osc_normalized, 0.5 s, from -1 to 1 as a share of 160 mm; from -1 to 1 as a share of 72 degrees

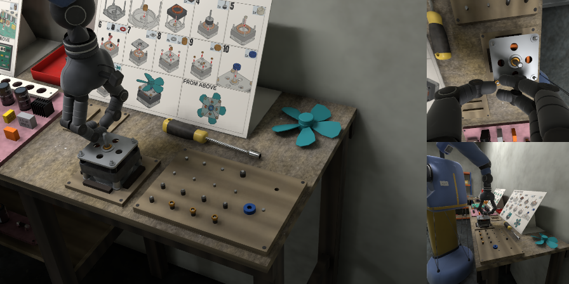R 596 61 63, 0 -1 -100, -68 -73 1, 0, tips 0 -14 159, 15 11 160, -15 8 159. Camera 787 -917 766, 2 79 -62, 99 -9 -7

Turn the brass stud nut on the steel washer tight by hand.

[0.041, 0.013, 0.001, -0.003, -0.003, -0.737, 1.00, 0.000, 0.022, -0.007, 0.000, -0.025, -0.011, 0.000, -0.024, -0.007]
